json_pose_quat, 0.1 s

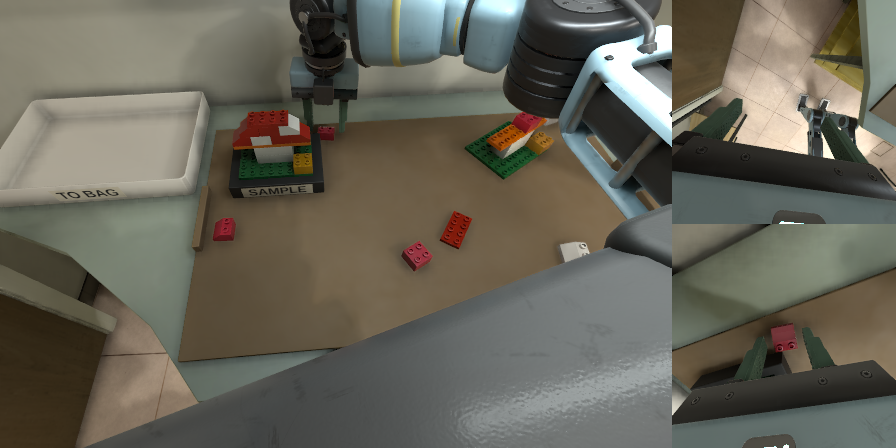R 660 -173 34, 0 1 -100, -38 -92 -1, 50. L 333 374 136, 0 0 -100, 0 -100 0, 110. Base. Head -20 58. Camera 193 -24 454, 50 -18 -85, -34 -94 0
{"right": {"position": [0.660, -0.173, 0.034], "rotation": [0.003, -0.981, 0.196, -0.001], "gripper": 0.050}, "left": {"position": [0.333, 0.374, 0.136], "rotation": [0.000, 1.000, 0.001, -0.002], "gripper": 0.110}, "base": [0.000, 0.000, 0.000], "head": [-0.349, 1.013]}

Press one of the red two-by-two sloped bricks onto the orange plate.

{"right": {"position": [0.660, -0.173, 0.027], "rotation": [0.003, -0.981, 0.196, -0.003]}, "left": {"position": [0.332, 0.374, 0.137]}}
